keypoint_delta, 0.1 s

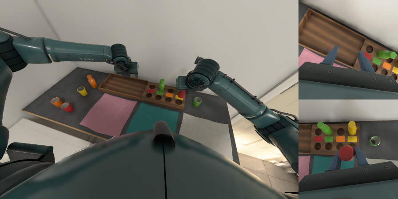R 174 363 353, 4 86 50, 100 -1 -7, 38. L -109 374 480, 4 86 51, 100 -1 -6, 58. Base. Head 6 52. Camera 529, 0 78 62, 100 0 0

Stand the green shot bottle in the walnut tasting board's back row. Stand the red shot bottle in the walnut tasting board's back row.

R463503520505499500496501500 L459498502491501504491499496 B500500500
